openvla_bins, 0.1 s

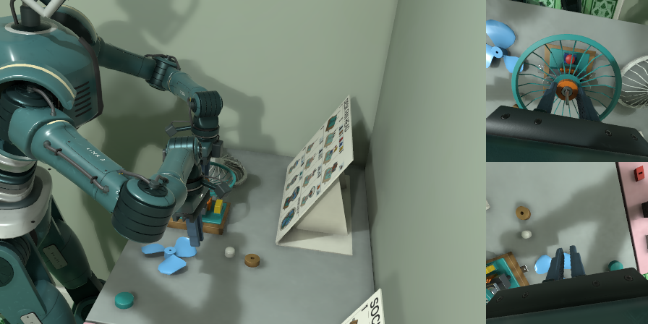R -101 166 1329, 9 90 42, -26 43 -86, 13. L -105 45 1552, -9 88 46, 22 -44 87, 38. Base. Camera 882, 8 -88 -46

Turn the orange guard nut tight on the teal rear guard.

125 128 132 129 116 123 85 128 128 128 128 128 128 120 128 128 128
